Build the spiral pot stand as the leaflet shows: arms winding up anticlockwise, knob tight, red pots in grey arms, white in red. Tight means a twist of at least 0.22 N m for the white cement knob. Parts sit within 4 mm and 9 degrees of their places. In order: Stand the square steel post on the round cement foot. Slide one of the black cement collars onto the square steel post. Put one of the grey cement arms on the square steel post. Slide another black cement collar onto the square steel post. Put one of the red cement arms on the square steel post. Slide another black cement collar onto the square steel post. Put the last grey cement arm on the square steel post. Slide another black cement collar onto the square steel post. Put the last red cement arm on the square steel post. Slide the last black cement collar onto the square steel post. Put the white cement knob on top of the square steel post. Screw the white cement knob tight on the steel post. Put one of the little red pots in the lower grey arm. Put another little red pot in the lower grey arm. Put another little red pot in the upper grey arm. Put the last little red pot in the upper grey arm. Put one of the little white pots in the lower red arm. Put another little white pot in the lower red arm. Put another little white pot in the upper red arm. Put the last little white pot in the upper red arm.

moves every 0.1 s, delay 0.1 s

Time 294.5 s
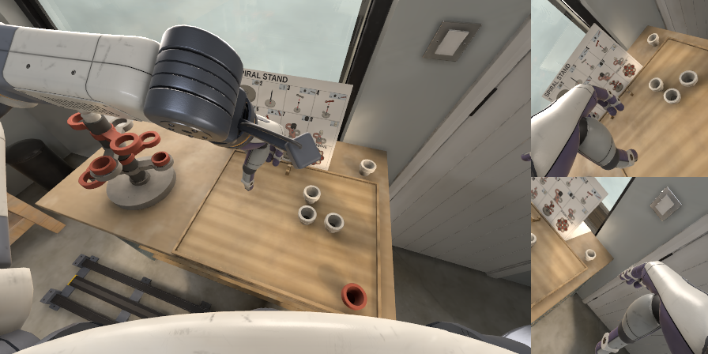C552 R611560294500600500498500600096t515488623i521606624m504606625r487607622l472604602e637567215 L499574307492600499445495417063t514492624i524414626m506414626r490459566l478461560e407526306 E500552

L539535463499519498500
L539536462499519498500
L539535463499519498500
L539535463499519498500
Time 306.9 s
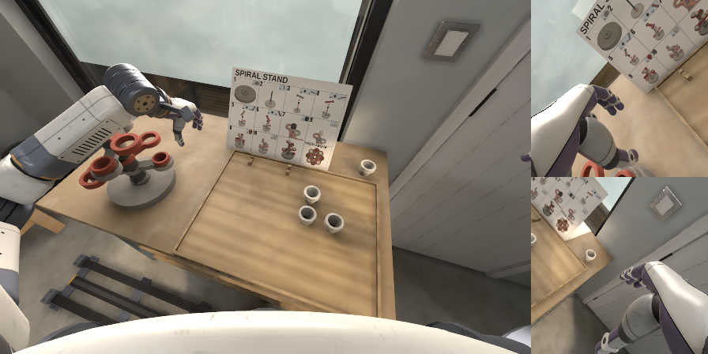C552 R611560294500600500498500600096t515488623i521606624m504606625r487607622l472604602e637568215 L443599364486599507464502407064t515493624i524413625m506413625r490460566l478461559e380574285 E500552

L559515482501508503500
L559515482502508503500
L558515482502508503500
L559515482502509503500e535511521
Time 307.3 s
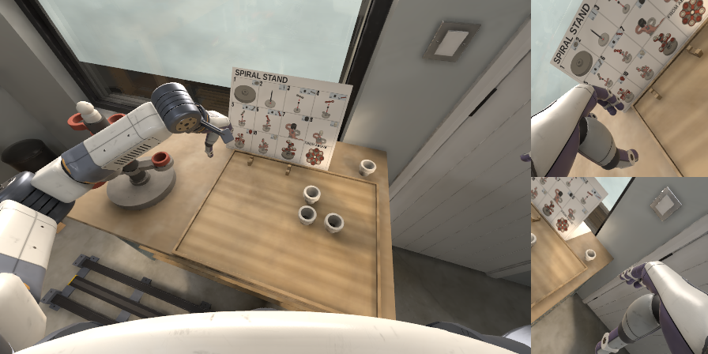C552 R611560294500600500498500600096t515488623i521606624m504606625r487607622l472604602e637568215 L465604358483598511454502411064t515493624i524413625m506413625r490460566l478461559e390580292 E500552

L558514482502508503500e537509521
L559514482502508503500e540509520
L559514482501508503500
L559515482501509503500
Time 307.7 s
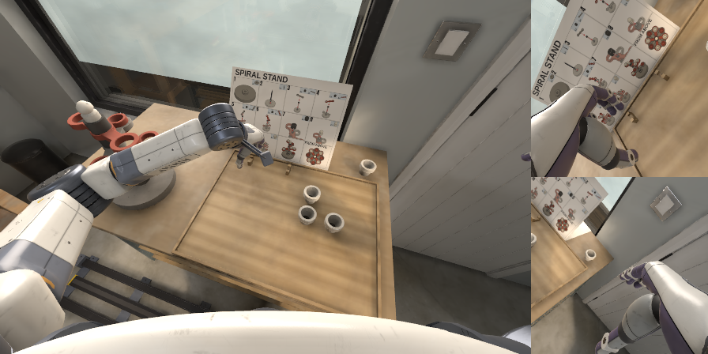C552 R611560294500600500498500600096t515488623i521606624m504606625r487607622l472604602e637567215 L487609352481597515445502417064t515493624i524413625m506413625r490460566l478461559e404584300 E500552

L558515482502508503500
L559515482502508503500
L559514482502508503500
L558514482502508503500e549503508
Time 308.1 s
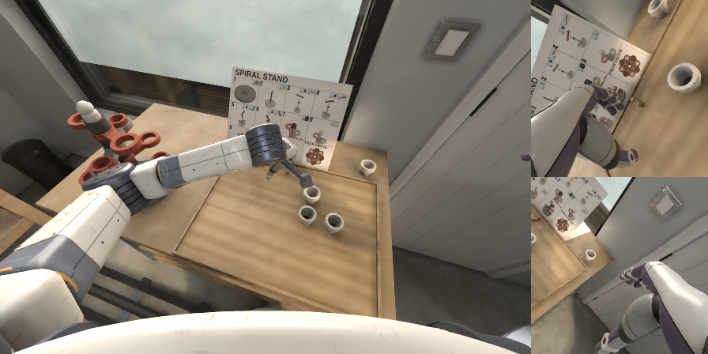C552 R611560294500600500498500600096t515488623i521606624m504606625r487607622l472604602e637567215 L510615346478596519436501423064t515493624i524413625m506413625r490460566l478461559e422588306 E500552

L557514482502508503500e548502505
L552513484502508502500e545501502
L544511486501506502500e538502499
L529507491501504501500
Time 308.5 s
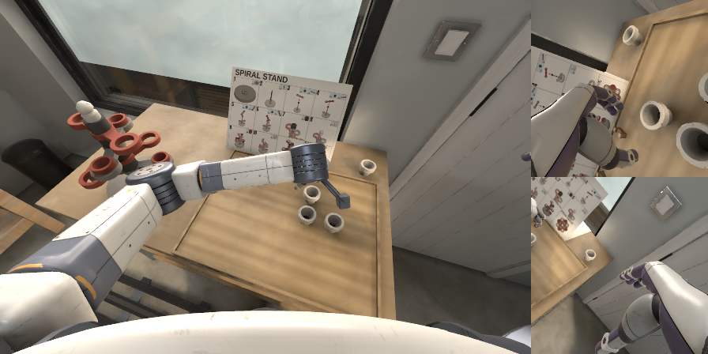C552 R611560294500600500498500600096t515488623i521606624m504606625r487607622l472604602e637567215 L530620340477594523429500430064t515493624i524413625m506413625r490460566l478461559e441589308 E500552

L514504495
L504501499
hold
hold
